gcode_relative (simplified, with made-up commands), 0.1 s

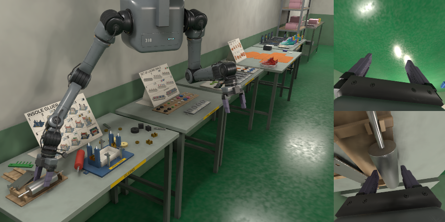R 230 -687 51, 21 -36 -91, 86 51 0, 62. L 417 279 328, 34 8 -94, 2 100 9, 94. Base. Camera 1536 -730 908, -81 44 -38, 46 89 2

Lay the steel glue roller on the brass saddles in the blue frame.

T1 G91 G1 X-0.1 Y0.0 Z-2.6
